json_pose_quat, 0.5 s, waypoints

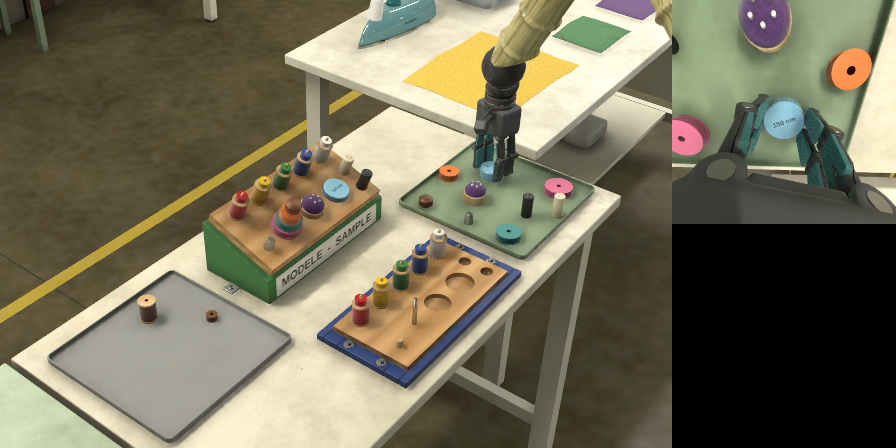R 452 -789 36, 0 0 -100, 68 -73 0, 47. Base. Camera 578 1019 1204, 9 -80 -60, -99 -11 0
{"arm": {"position": [0.452, -0.789, 0.036], "rotation": [0.000, -0.930, -0.367, 0.002], "gripper": 0.047}, "base": [0.000, 0.000, 0.000]}

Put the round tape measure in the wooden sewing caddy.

{"arm": {"position": [0.453, -0.786, 0.052], "rotation": [0.002, -0.938, -0.345, 0.002], "gripper": 0.038}}
